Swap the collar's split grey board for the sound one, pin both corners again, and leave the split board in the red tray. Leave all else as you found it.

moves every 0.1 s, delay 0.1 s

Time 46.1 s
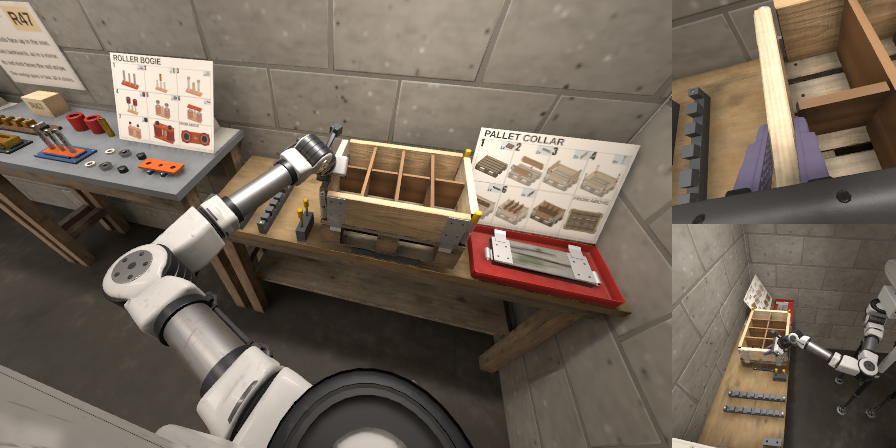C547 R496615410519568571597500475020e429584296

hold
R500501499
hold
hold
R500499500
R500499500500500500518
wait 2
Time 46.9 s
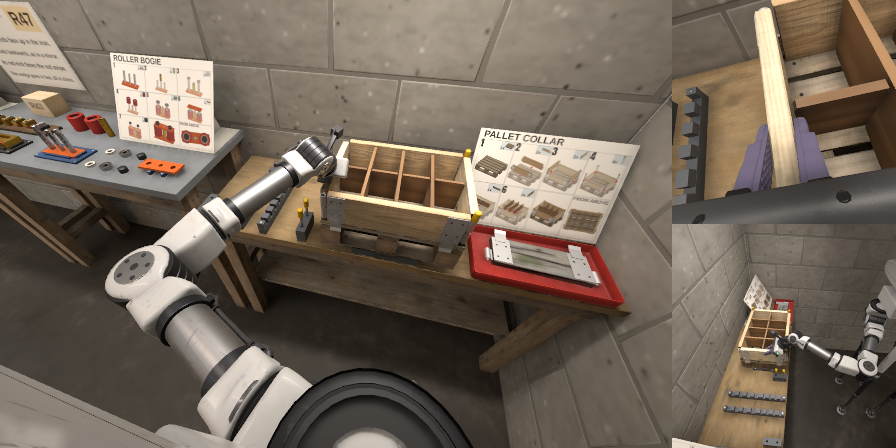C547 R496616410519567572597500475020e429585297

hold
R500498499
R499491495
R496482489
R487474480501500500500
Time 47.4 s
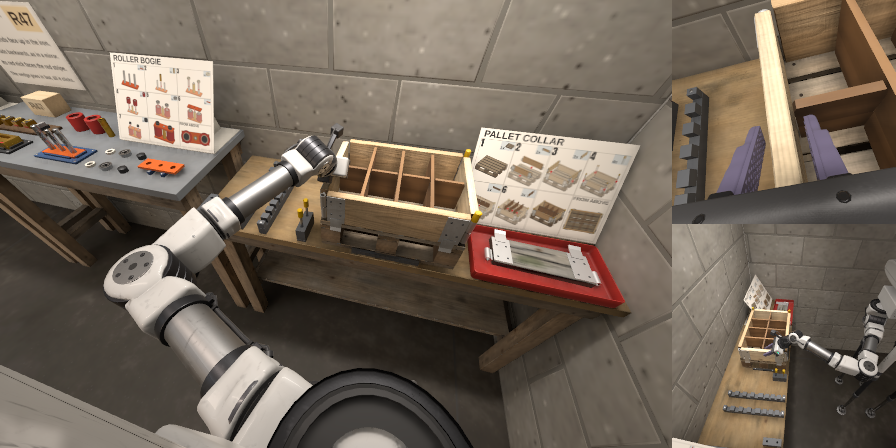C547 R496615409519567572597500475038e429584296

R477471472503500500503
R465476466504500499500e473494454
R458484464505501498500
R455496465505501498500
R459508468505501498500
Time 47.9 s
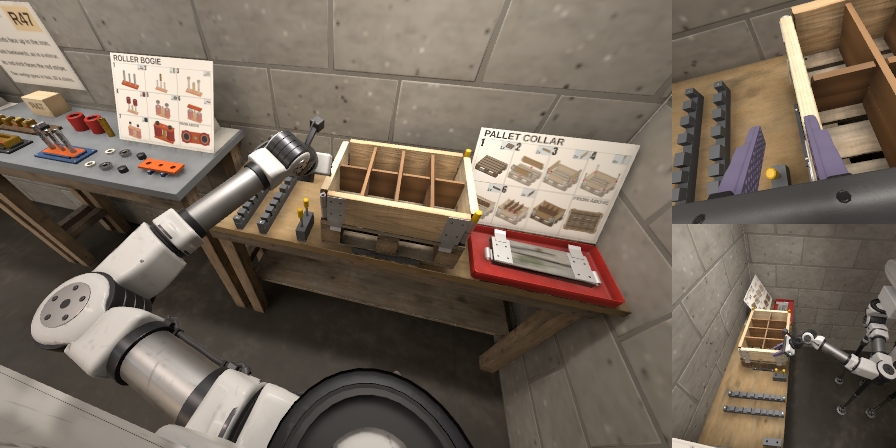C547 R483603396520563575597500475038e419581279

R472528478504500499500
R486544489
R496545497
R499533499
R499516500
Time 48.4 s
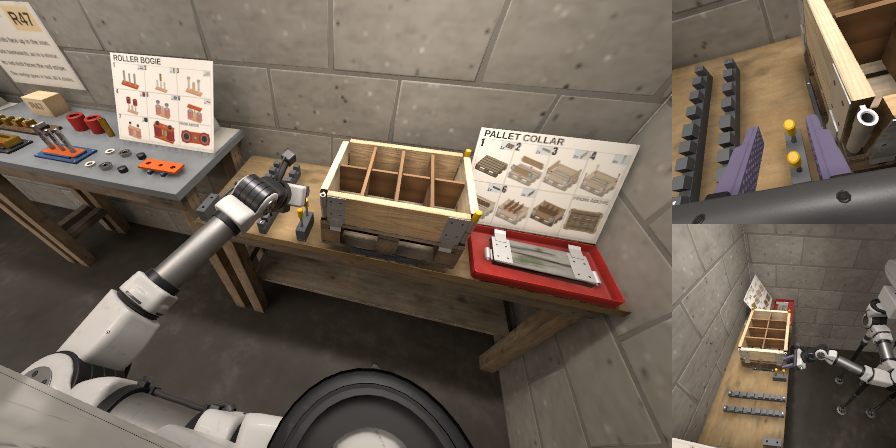C547 R471616386521559578597500474041e415594262

R500506500
hold
hold
hold
R500507500500500500490
R499516501499500500500
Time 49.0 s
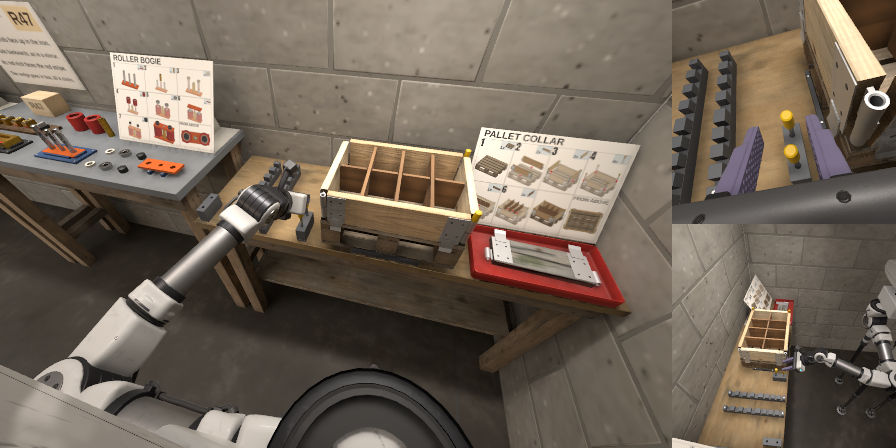C547 R471621386521559578597500474041e415597261

R499523502
R499523502499501499500e502507499
R500520501
R499516500499500500500
hold
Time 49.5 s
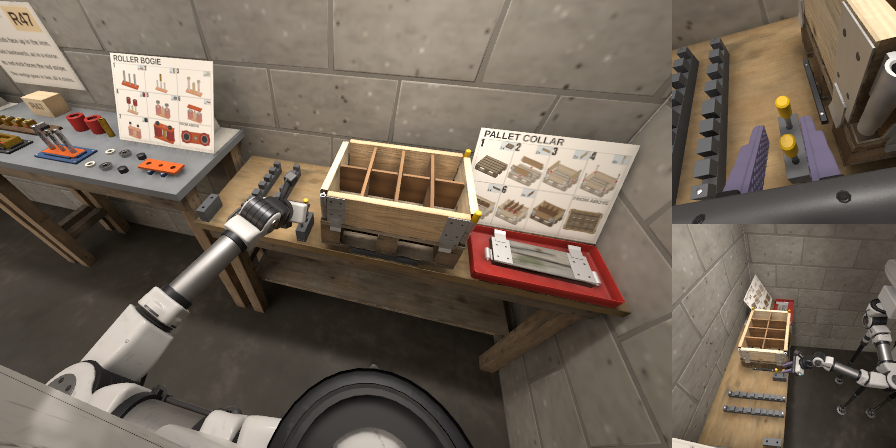C547 R471630387522559577596499473031e416601261

R500504500
hold
R500500500500500500469
hold
hold
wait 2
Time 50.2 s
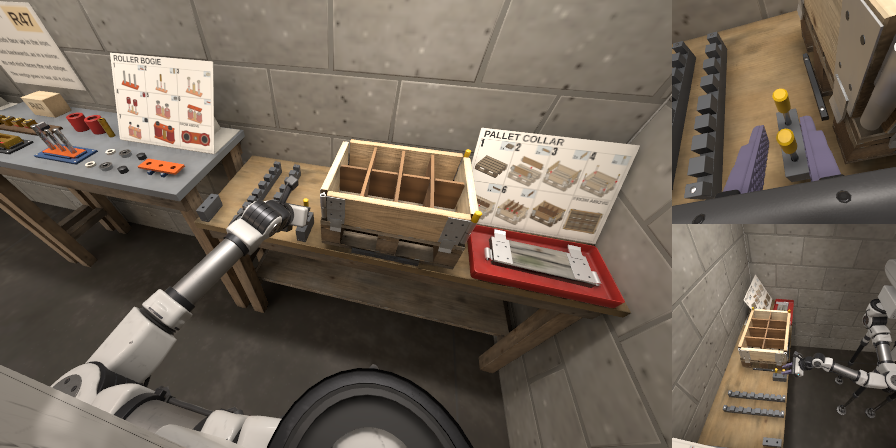C547 R471633387522560577596499474031e416602261

hold
hold
hold
R500496500
R500490500
R500479500
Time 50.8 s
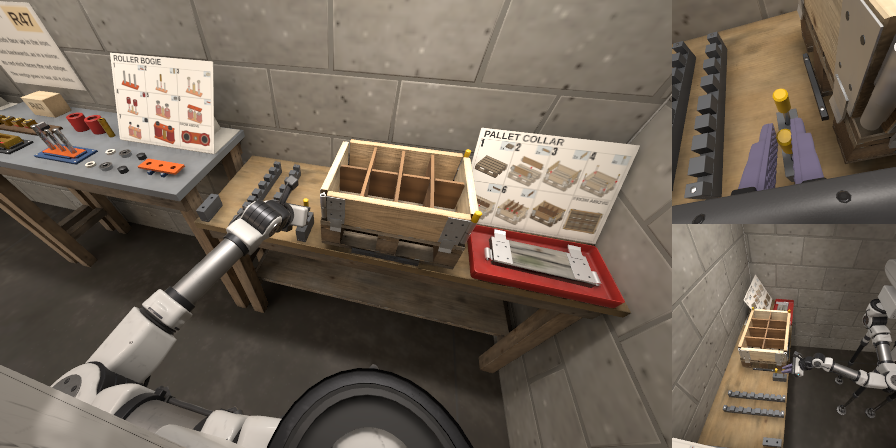C547 R471632387522560577596499474014e416602261

R500467500
R500457500
R500451500
R500448500501500500500
R501446500e497468505
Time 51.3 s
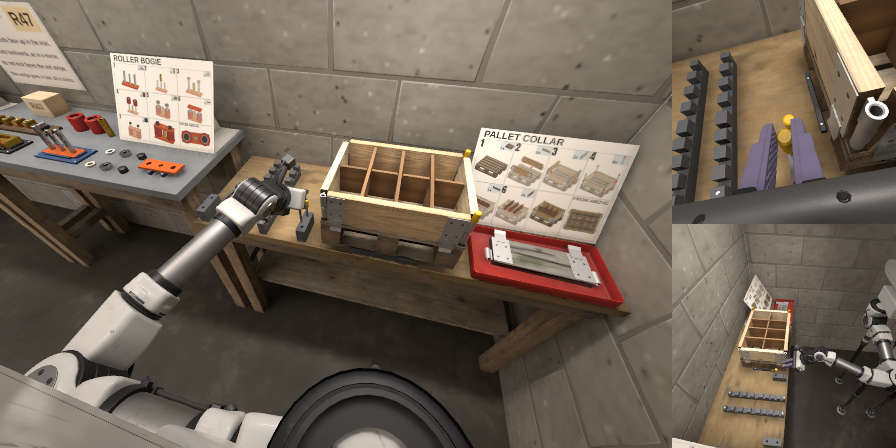C547 R471616387521560577597499474014e415593263

R501446500e498467505
R500446500501500500500
R503450499
R510455498501500501500
R517467496
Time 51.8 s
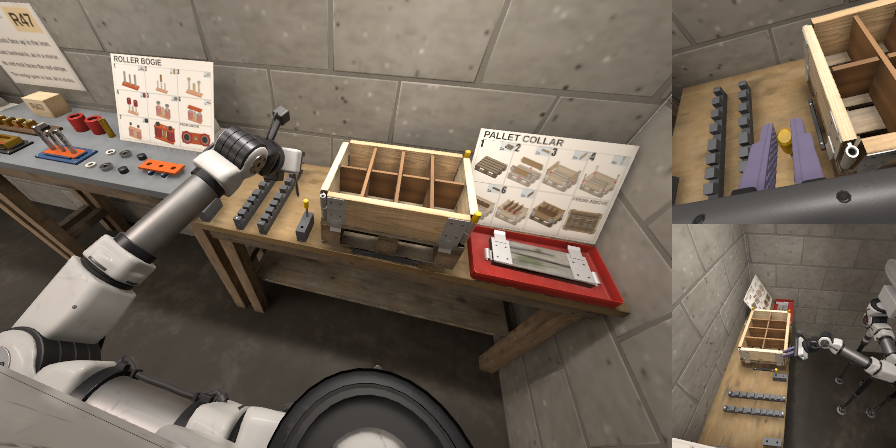C547 R471590387522559578597499474014e414578265

R519483495
R515496495
R508500498
hold
hold
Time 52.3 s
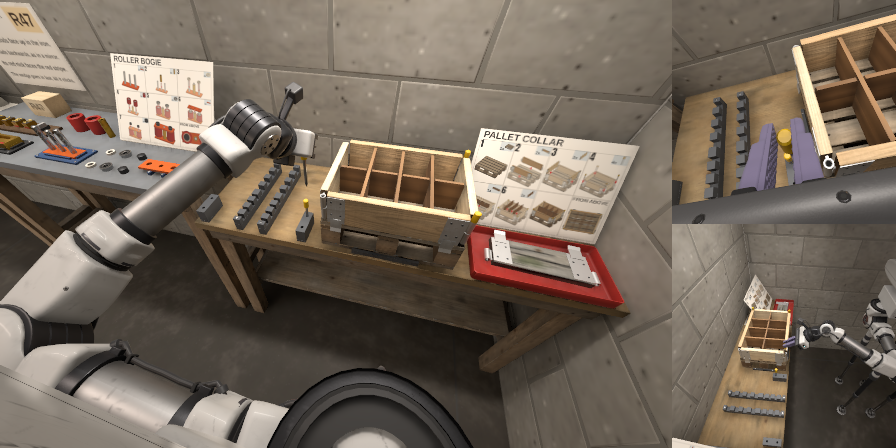C547 R478581385521559578597500474014e415572268

hold
hold
hold
R500501500
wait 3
R509500497
R519500495
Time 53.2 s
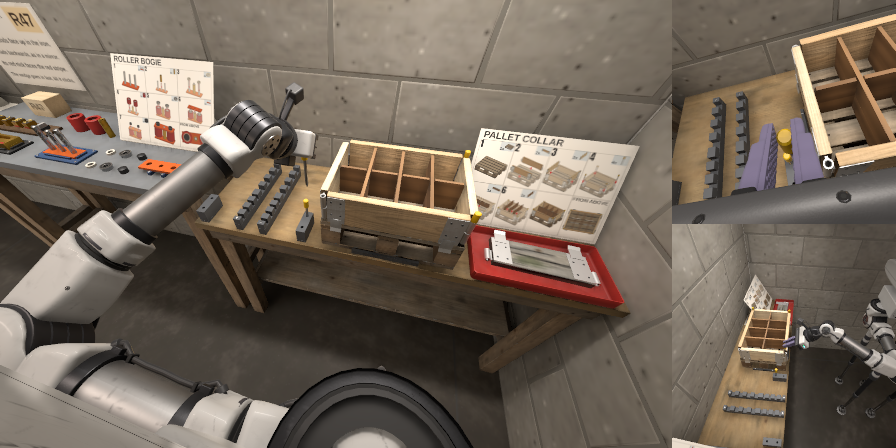C547 R478581385521559578597500474014e415572268

R526502493499500500500
R526506493e504494510
R518513495e502497505
R508517498e500505501
R500519500
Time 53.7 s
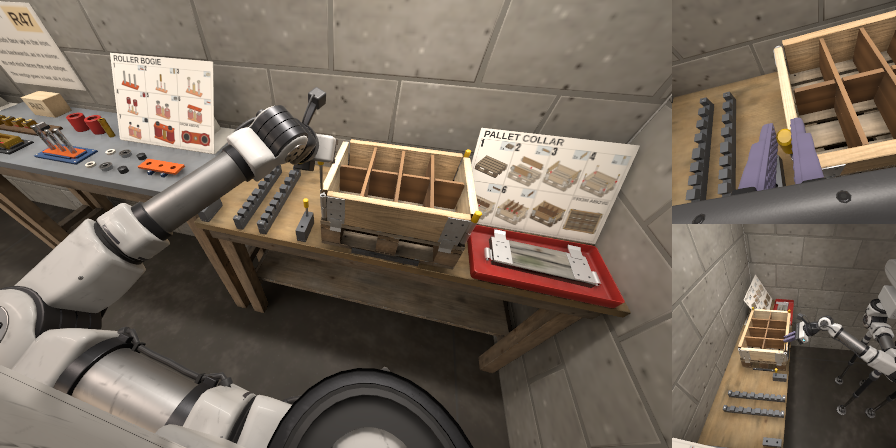C547 R489583382521559578597500474014e416569272

R499519500
R500522500
R500524500
R500525500
R500523500
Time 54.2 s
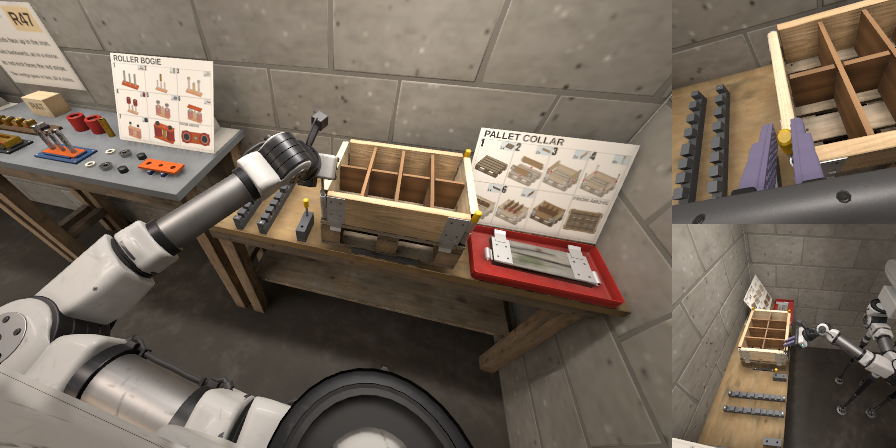C547 R489594382521560578597500474014e416575271

R500524500
R500525500
R500522500
R500515500
R500507500
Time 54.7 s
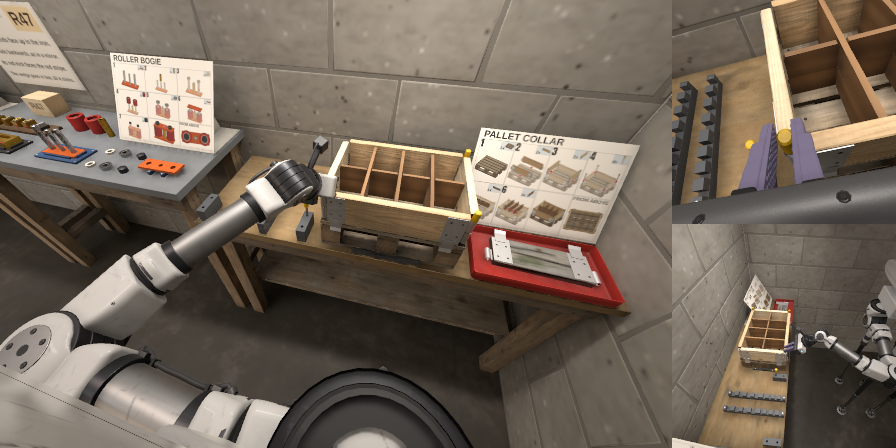C547 R489605382521559578597500474014e416584270

R500503500
R500501500499500500500
hold
hold
hold
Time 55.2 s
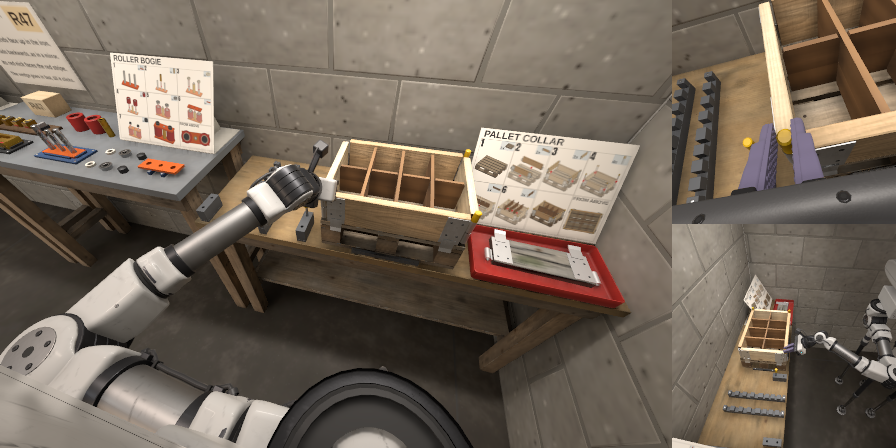C547 R489607382521560578597500474014e416585270

hold
R500500500500500500511
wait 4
R500499500
R500498500500500500515
R500492500
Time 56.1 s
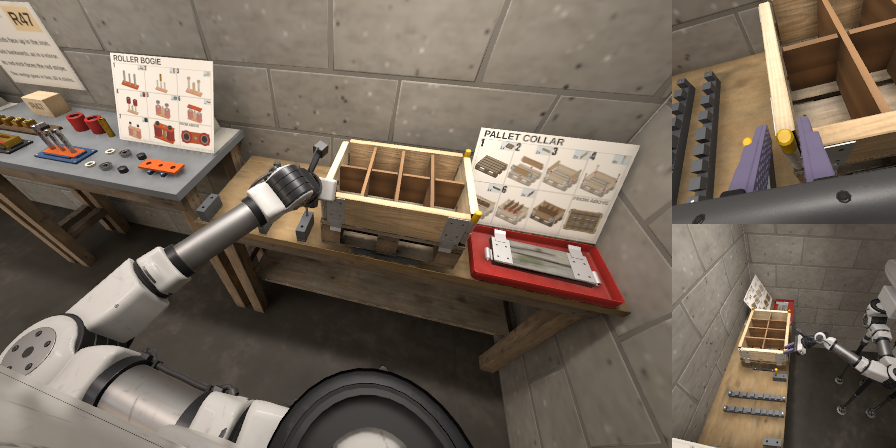C547 R489607382521560578597500474025e416585270

R499485501
R491479510501500500500
R482478520502500500500e499486501
R473487530503500499500
R470499534504500499500
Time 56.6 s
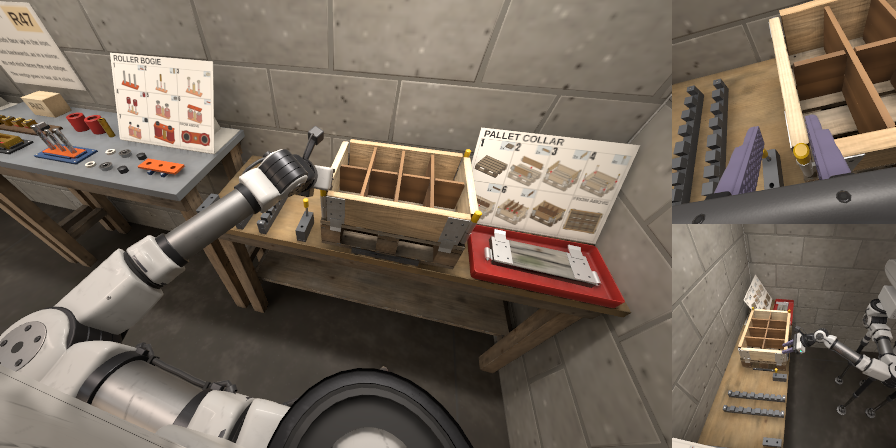C547 R485600386521559578597500474040e415580271

R473519530504500499500
R480534522
R490544511
R497544504501500500500
R500536500e502523495
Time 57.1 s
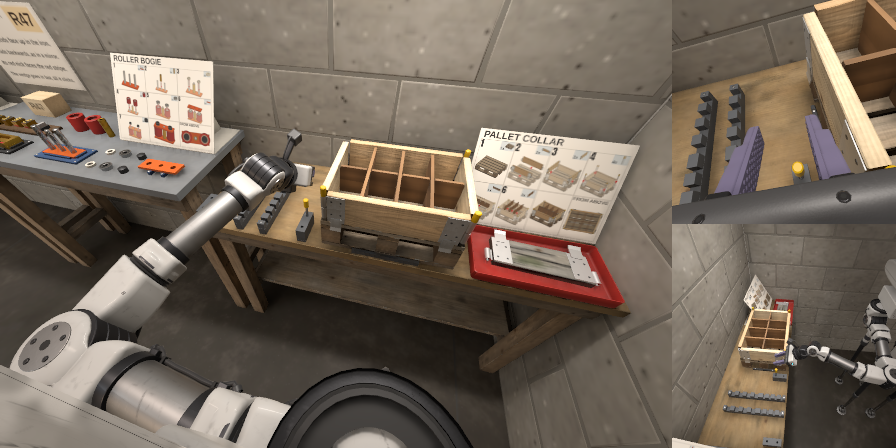C547 R474610398522555581596500474040e417588272

R499525499e501513496
R499513499
hold
hold
hold
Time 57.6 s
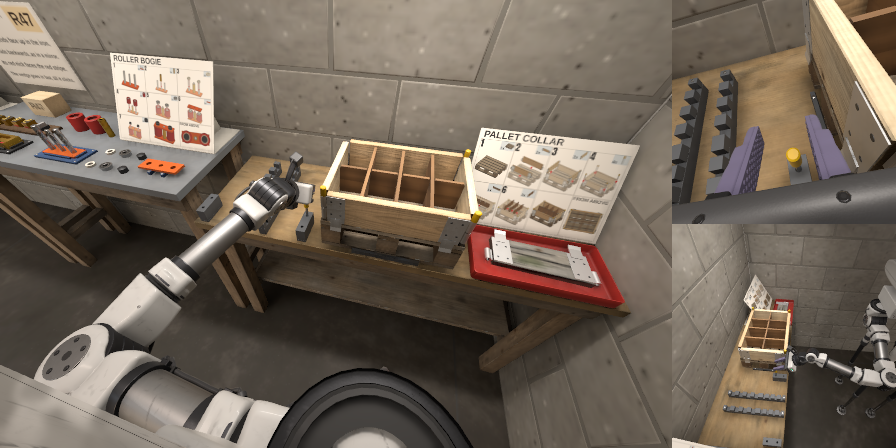C547 R474621398522554581597500474040e417595271

hold
R501507500501500500491
R501516500
R500523499502500500500
R499524499
R500521499
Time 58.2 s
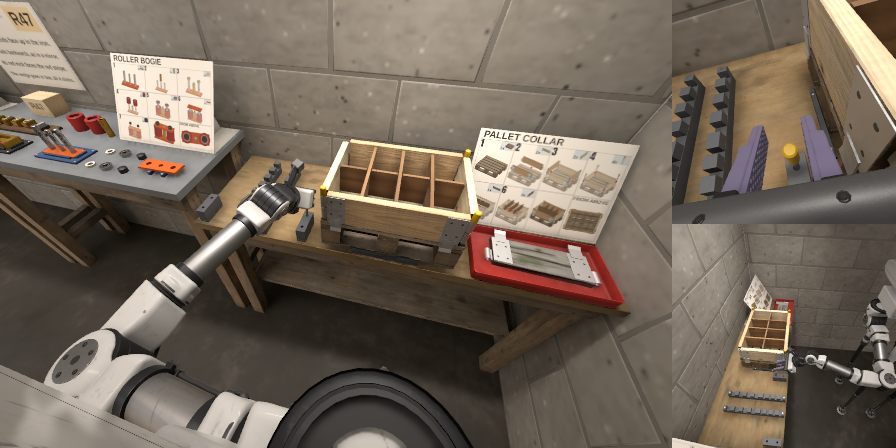C547 R474626398522553582597500474031e418599270

R500516500501500501500
R500509500
hold
R499500500
R500500500500500499469
hold
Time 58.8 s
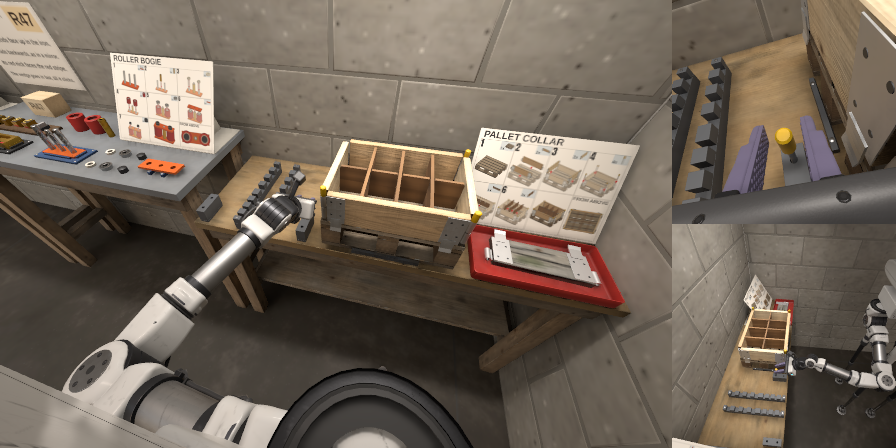C547 R474633398522552583596502474031e419605269

R500500500500500500500
hold
hold
hold
R500499500
R500492500
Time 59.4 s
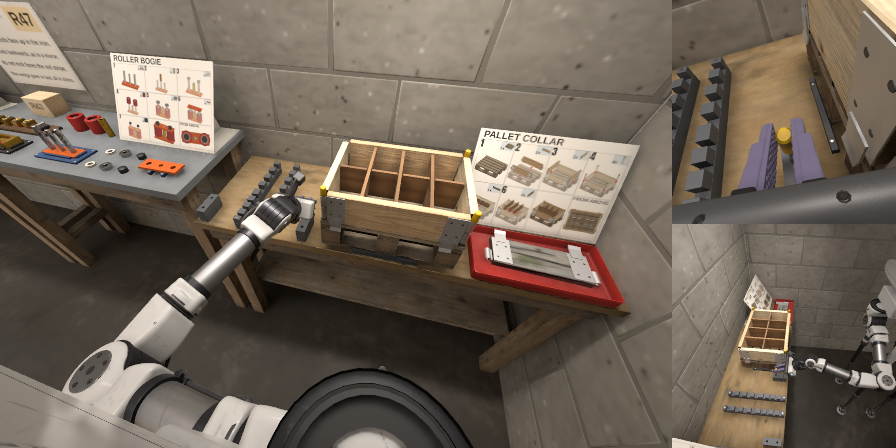C547 R474633398522552583596501474015e419605269

R500483500
R500470499e495479503
R500459499e493471503
R501449499499500500500e493464505
R501446499e495464506
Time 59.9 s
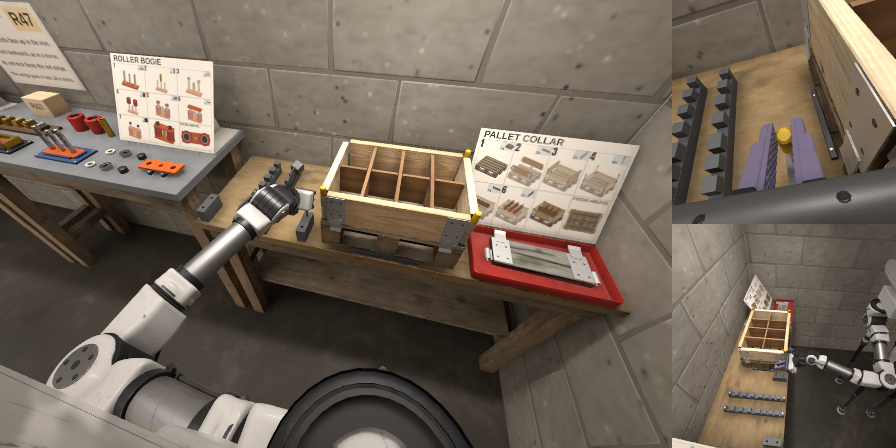C547 R474623398522552583597501474015e418598270

R501444500499500500500e497462507
R500444501e499462507
R501444503499500500500
R503445508
R507453519
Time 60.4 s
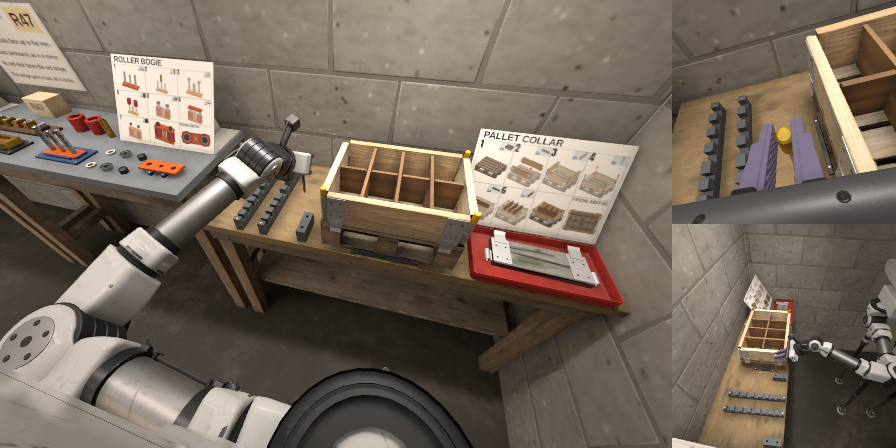C547 R474596398522554582597501474015e416580273

R512462532
R517477544500500500500
R520490550
R521500552500500500500
R521503553
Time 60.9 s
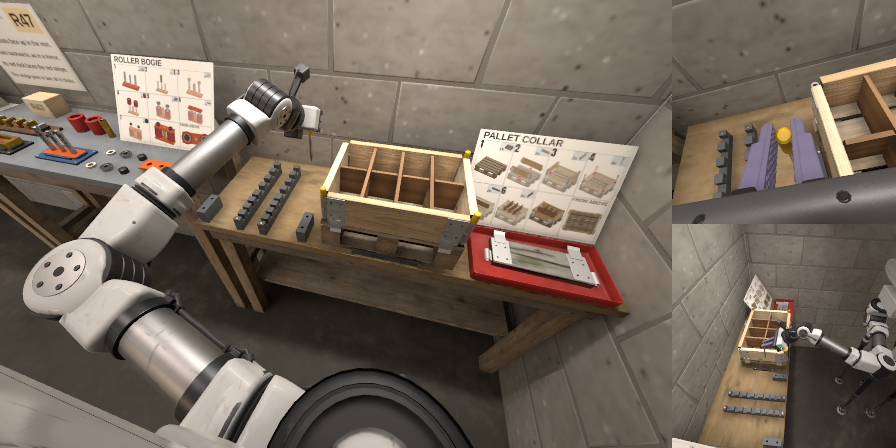C547 R481579414522555581596500474015e425569290

R520505553
R520505553
R520505551
R519504548
R515503539501499500500
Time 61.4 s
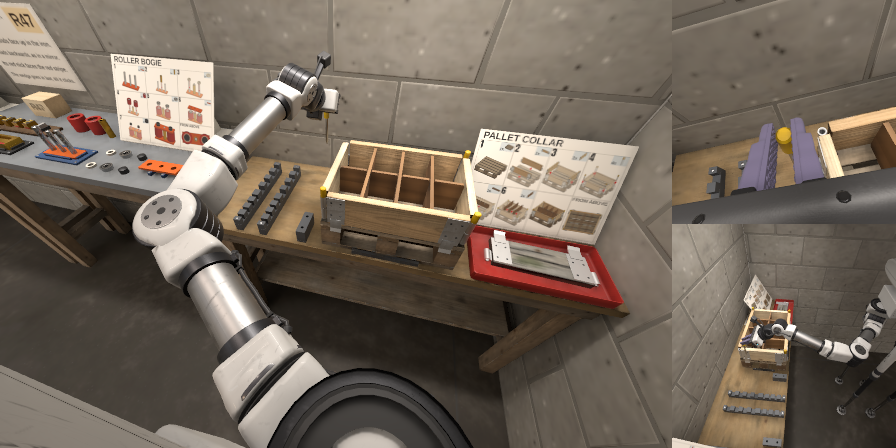C547 R492581440523555580596500473015e443569311

R510503527
R504502514
hold
hold
hold
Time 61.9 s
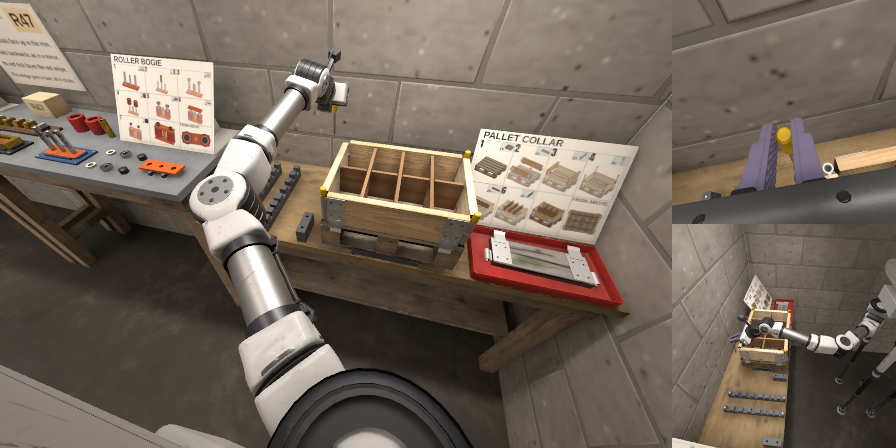C547 R497582452522554581597500474015e455569320

hold
R509500498
R519501495
R527503493499500500500
R526508493
R517513495
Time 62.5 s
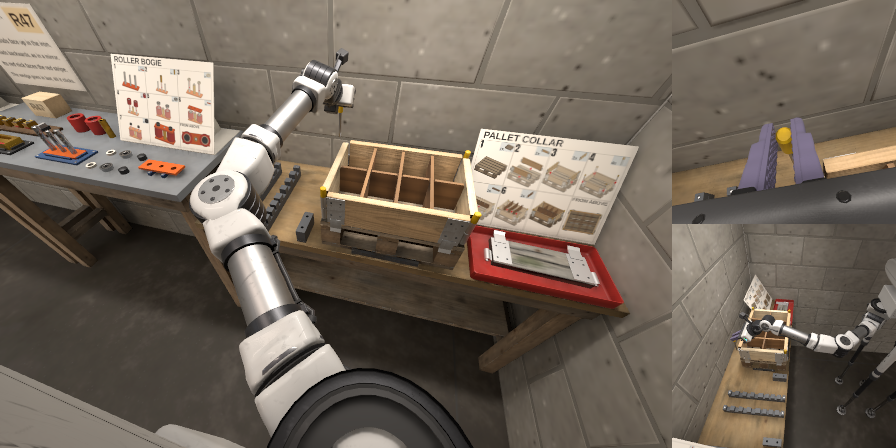C547 R502583450522555581597500474015e456569320

R507518498500500499500
R500519500
R500520500
R500522500
R501525500
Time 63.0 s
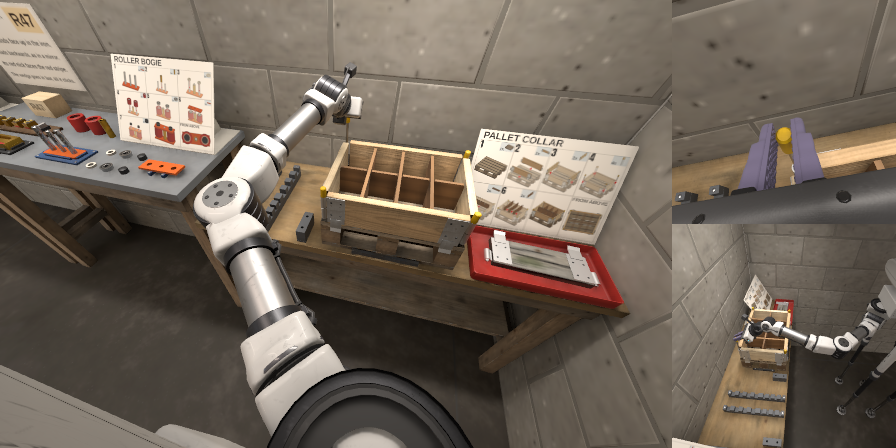C547 R507591449522555581597499474015e456572320

R500525500
R500523500
R500524500
R500526500
R500522500
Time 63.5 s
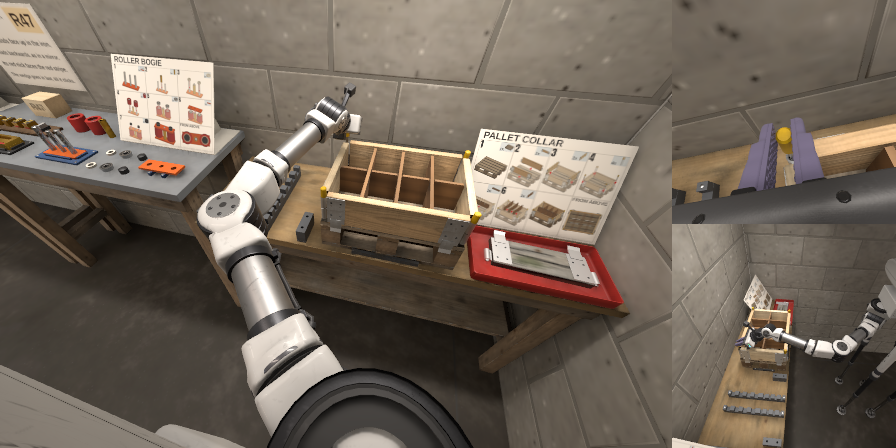C547 R507603449522555581597499474015e455578320

R500515500
R500506500
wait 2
R500502500
R500500500499500500510
hold
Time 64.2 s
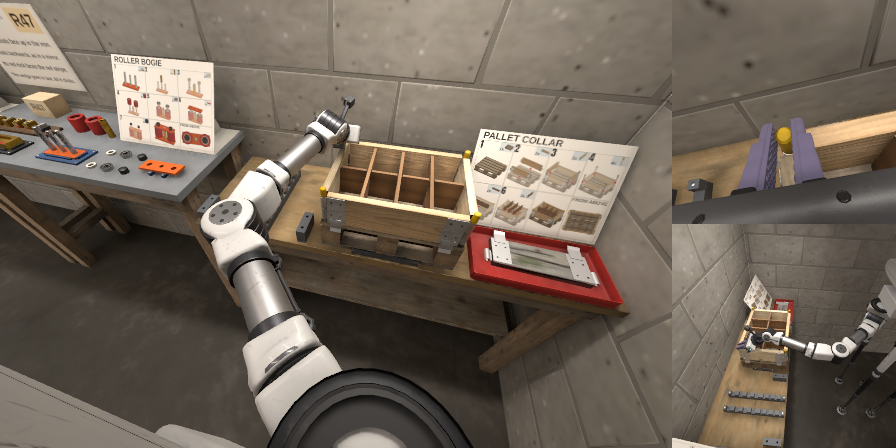C547 R507609449522554581597499474015e455582320

hold
hold
hold
hold
R500498500500500500515
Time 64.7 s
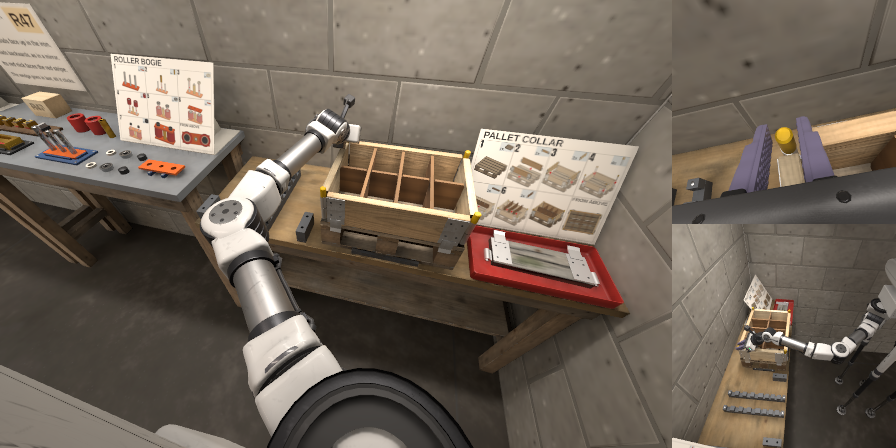C547 R507609449522555581597499474025e455582320

R500492500
R500483499500500500531
R500470495
R498461488
R496463475499500501500e480476485
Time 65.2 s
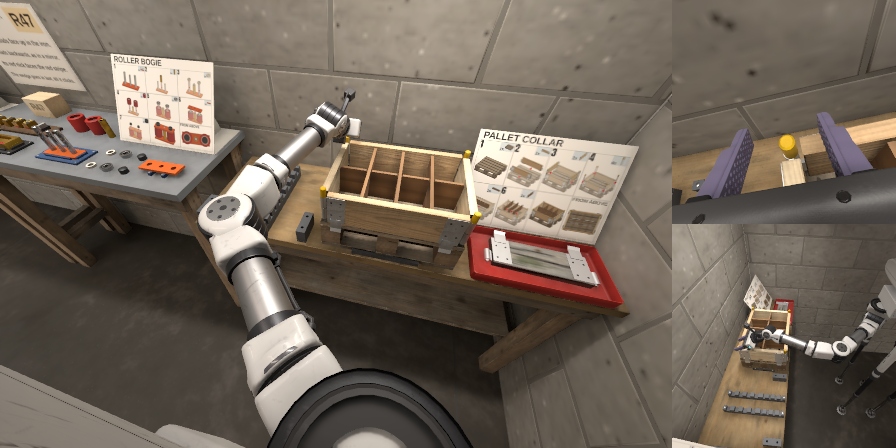C547 R507603448522555581597499474068e454578320

R493469463498500501500
R492475455
R492476453498501501500
R492478452497501501500
R493478453
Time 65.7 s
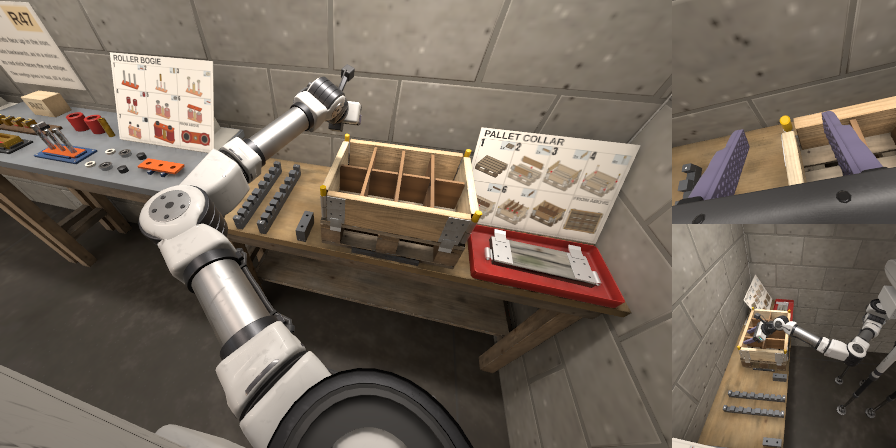C547 R504586431522556580597500474070e441567309

R493478454498500501500
R493480457498500501500
R494485466
R496490477498500500500
R498496489
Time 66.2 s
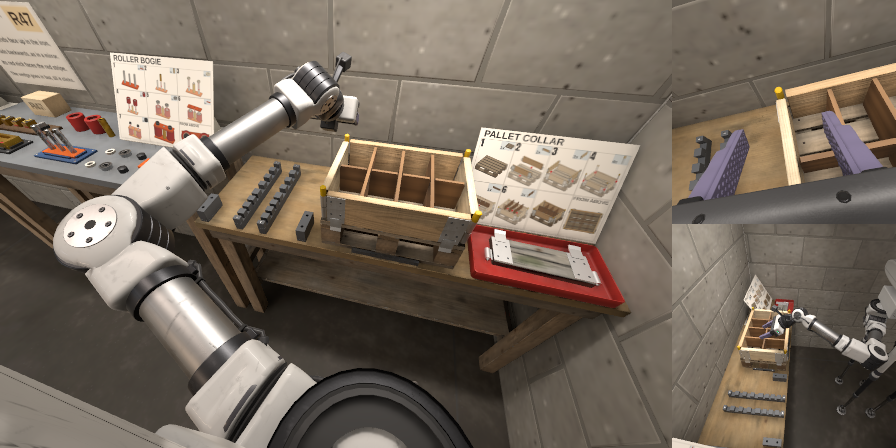C547 R500575410521559578597500474070e430561296

R500498496
hold
hold
hold
hold
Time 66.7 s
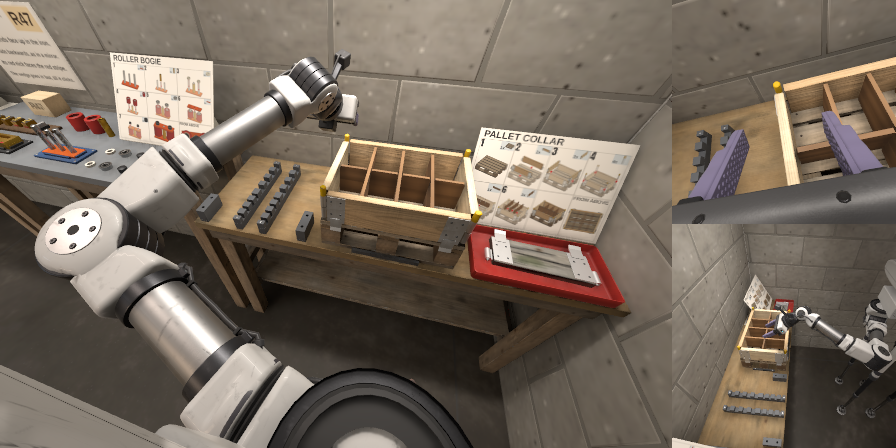C547 R499574406521560577597500474070e429560294

hold
hold
hold
hold
hold
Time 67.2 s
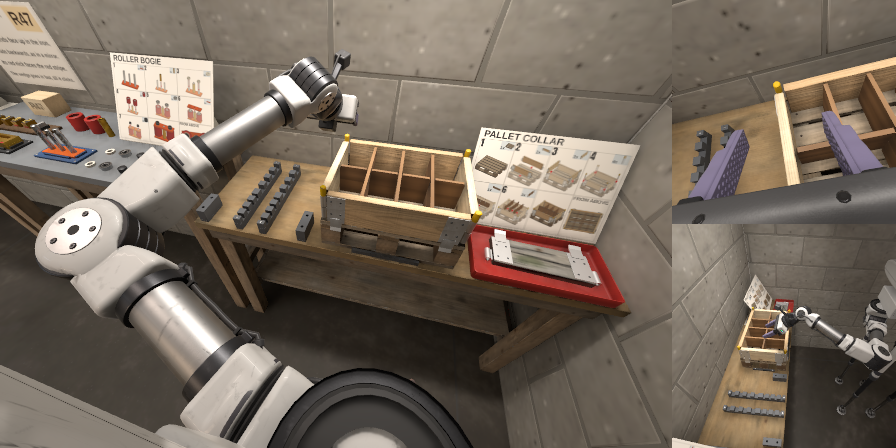C547 R499574407521560577597500474070e429560294

done
